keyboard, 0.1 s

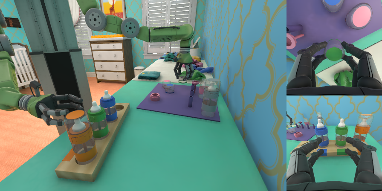R -255 226 410, 98 14 -15, -15 0 -99, 61, tips 19 -39 147, 18 38 146, -18 38 147, -18 -39 147. L 239 252 828, 0 100 0, -57 0 82, 33, tips 20 24 145, 18 -25 146, -18 -25 146, -18 25 145. Base. Camera 322, -2 40 92, 100 5 0

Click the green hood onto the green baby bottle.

L> a15 r8 s17 x15
